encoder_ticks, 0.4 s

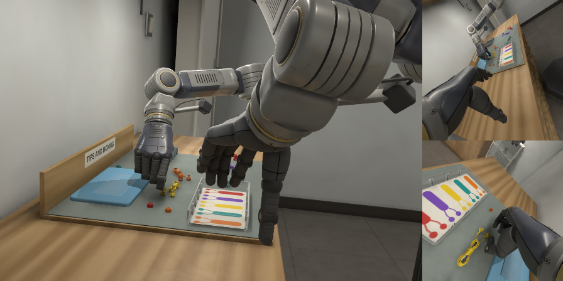R joints 10 72 -82 54 103 -67 -64, 531 50 31, 0 0 -100, -17 99 0, 12, tips 17 28 107, 17 66 108, 7 44 74, -10 41 66, -21 39 59. L joints 15 107 113 90 -95 -115 -165, 349 394 145, 8 -18 -98, -40 89 -20, 96, tips 15 12 123, 21 -106 124, 4 -106 125, -13 -107 122, -28 -104 102. Torso joints 509. Base. Camera 352 852 313, 10 -97 -21, -99 -11 8
2162,2867,1120,2660,3225,1284,1317,12,17,28,107,17,66,108,7,44,74,-10,41,66,-21,39,59,2224,3264,3330,3078,963,736,176,96,15,12,123,21,-106,124,4,-106,125,-13,-107,122,-28,-104,102,509,0,0,2048

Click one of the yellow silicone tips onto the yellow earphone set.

2168,2860,1138,2639,3240,1271,1277,10,17,28,107,18,64,108,7,44,75,-10,41,66,-21,40,59,2224,3264,3329,3078,963,736,175,96,15,12,123,21,-106,124,4,-106,125,-13,-107,122,-28,-104,102,509,0,0,2048
